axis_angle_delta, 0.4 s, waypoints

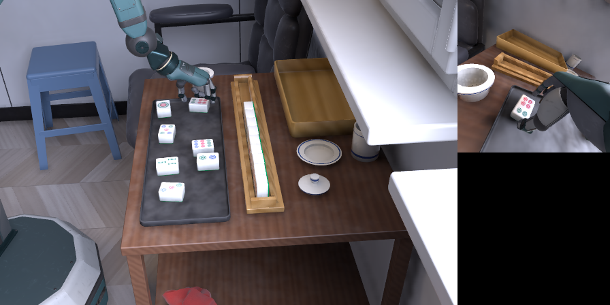R 587 243 44, -1 28 -96, 100 3 0, 42, tips 15 8 125, 15 85 126, 7 44 74. Camera 930 -972 779, -17 79 -59, 98 19 -3

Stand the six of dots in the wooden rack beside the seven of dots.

position: 0.0 0.0 -2.2; rotation: -0.23 0.73 -0.64 0.2; gripper: 4.2; thumb: 0.0 0.0 0.0; middle: 0.0 0.0 0.0
